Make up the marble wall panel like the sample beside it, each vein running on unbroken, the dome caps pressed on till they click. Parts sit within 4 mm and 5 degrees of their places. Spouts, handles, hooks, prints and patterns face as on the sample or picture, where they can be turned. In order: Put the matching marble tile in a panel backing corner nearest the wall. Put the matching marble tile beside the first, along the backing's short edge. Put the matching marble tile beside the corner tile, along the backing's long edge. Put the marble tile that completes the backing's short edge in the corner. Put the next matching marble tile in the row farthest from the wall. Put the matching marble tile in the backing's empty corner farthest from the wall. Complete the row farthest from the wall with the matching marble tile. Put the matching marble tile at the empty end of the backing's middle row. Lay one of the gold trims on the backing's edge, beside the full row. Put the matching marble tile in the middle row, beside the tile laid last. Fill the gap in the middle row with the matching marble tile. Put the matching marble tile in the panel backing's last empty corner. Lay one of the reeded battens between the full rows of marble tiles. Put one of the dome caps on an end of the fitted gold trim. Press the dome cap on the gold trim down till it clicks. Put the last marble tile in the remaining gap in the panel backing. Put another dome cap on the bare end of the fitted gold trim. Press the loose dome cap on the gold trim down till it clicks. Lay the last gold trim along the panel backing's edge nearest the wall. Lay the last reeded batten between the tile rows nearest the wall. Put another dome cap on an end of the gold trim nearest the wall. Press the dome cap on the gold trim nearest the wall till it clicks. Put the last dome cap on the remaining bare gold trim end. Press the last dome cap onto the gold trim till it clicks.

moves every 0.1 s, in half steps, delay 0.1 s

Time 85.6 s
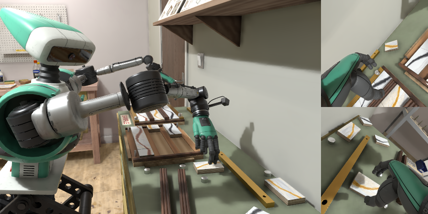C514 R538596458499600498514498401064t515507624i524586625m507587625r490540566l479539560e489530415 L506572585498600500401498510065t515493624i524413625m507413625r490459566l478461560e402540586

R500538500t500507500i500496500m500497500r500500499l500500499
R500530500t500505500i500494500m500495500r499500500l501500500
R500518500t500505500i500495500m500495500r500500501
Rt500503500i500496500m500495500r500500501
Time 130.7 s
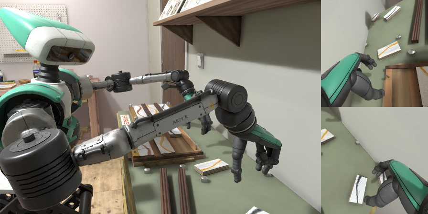C514 R548571386499600500587500550064t515507624i524586625m506586626r490540566l478539560e452543341 L532583489499600501435499576065t515493624i524413625m506414625r490460566l479461559e452546558

L529512392499524498500e548500412
L527518397499524498500e541506410
L521532414497520499500e531516419
L514544439497514499500
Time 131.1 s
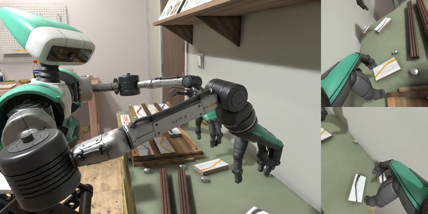C514 R548571385499600500587500549064t515507624i524586625m506586626r490540566l478539560e452543341 L538586467500600501450499586066t515493624i524413625m506413625r490460566l479461559e463547539

L509546468
L503540489500502500500
L501520497
hold
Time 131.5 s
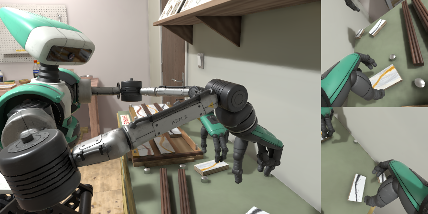C514 R548571385499600500587501549064t515507624i524586625m506586626r490540566l478539560e452543341 L540595458500600500456500590066t515494624i524413625m506413625r490460566l479461559e465551531

hold
hold
L499516503
L501532504499502498500t500497500i500503500m500503500
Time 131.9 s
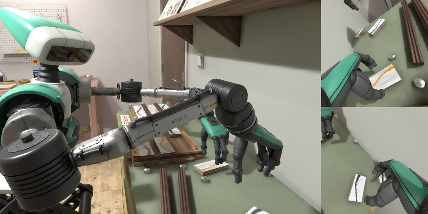C514 R548571385499600500587501549064t515507624i524586625m506586626r490540566l478539560e452543341 L540596458500600500456500590066t515494624i524413625m506413625r490460566l479461559e465552530

L501538504t500496500i500502500m500502500
L501534502t500490500i500505500m500505500r500500498l500500498
L500522500t500496500i500504500m500504500r500499500l500500501
L498512501t500496500i500505500m500505500l500500501
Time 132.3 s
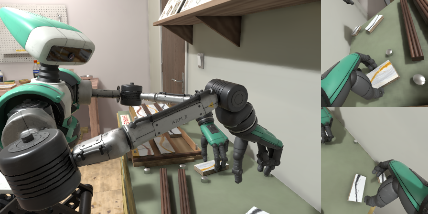C514 R548571385499600500587501549064t515507624i524586625m506586626r490540566l478539560e452543341 L540604459501600500456501590056t515488624i524417625m506416625r490460565l479461558e465555531

Lt500499500i500501500m500501500r500500501l500500501
Lt501490499i500504500m500504499r500500499l500500499
Lt501481497i499508499m500507498r500500497l501500497
L500496500t501477496i499511499m500510498
L500478500t501481497i499510499m500509498r500500497l501499497
